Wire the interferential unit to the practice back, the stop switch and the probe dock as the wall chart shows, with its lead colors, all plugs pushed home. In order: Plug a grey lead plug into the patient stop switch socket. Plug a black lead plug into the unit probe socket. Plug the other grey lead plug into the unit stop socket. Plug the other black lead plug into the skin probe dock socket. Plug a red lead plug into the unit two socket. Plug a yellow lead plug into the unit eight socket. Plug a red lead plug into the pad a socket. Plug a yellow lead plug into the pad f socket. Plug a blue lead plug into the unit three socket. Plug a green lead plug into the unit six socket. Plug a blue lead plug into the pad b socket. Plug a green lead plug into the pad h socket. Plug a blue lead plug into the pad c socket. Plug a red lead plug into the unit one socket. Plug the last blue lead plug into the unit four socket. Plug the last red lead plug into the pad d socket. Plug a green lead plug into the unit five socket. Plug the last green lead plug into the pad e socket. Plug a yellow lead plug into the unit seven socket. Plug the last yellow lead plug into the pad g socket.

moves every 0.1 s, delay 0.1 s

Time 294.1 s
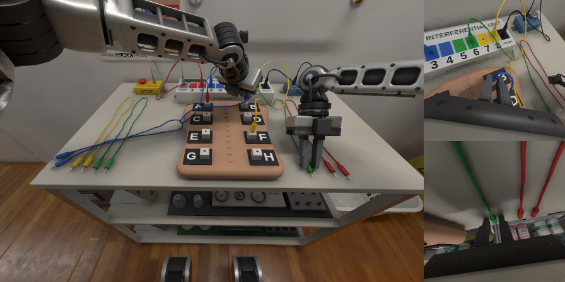C546 R564584309498576435600500498020e604519289 L528564365538576553581500442011e445505303 E500546

hold
hold
R500500500500500500480 L499506499
L499511499
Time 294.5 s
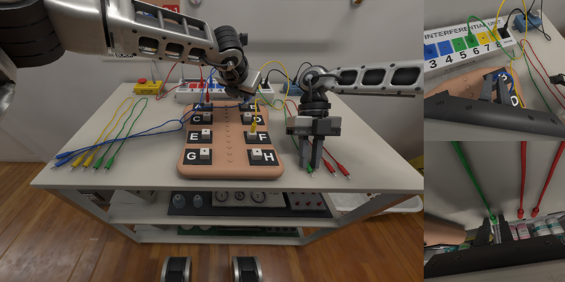C546 R564585309498576435600500498020e604519289 L528565365538576553581500442011e445505303 E500546

L499514499
L498515499
L498512499
hold
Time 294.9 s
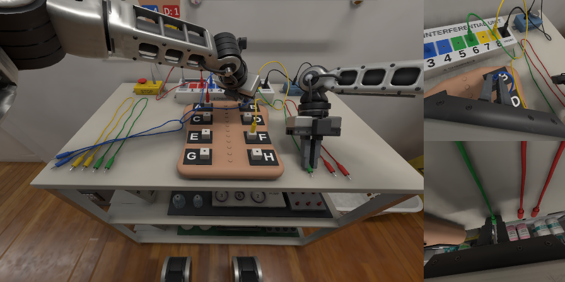C546 R564585309498576436600500498010e604519289 L528566365539574554581500442011e445506304 E500546

L499508499
L499505499e504498499
L499502500
L499500500
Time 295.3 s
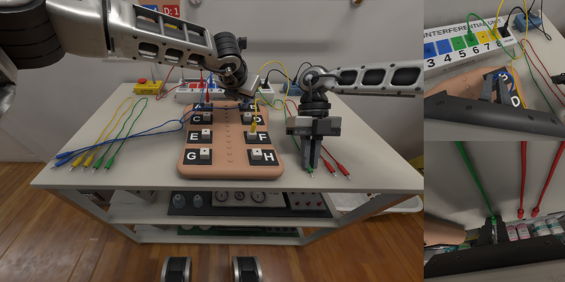C546 R564584309498576435600500498010e604519289 L528566365539575554581500442011e445505303 E500546

hold
hold
hold
L499500500500499500515
L499500500500499500509
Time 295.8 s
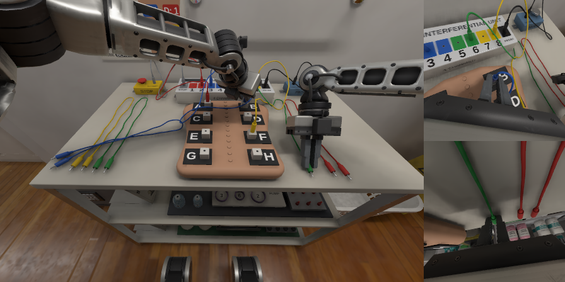C546 R564584309498576435600500498010e604518289 L528566365538576553581500442011e445505303 E500546

hold
hold
R500494500 L498494498
R499482500501499500500 L493484494
